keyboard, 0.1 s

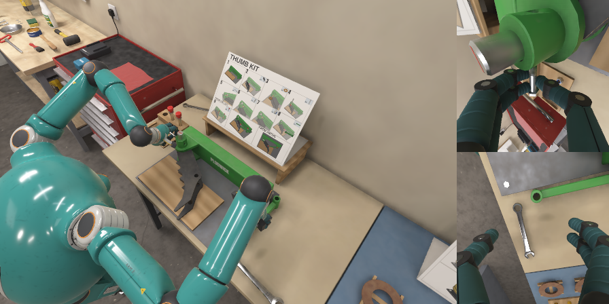R 63 736 319, -1 100 0, 79 1 61, 98, tips 0 -58 146, 12 57 147, -12 57 147. L -236 772 768, 23 67 70, -52 70 -49, 4, tips 0 11 146, 12 -10 146, -12 -9 147. Base. Camera 900, 0 75 66, 100 0 0

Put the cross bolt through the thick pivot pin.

L> d2 s1 x4
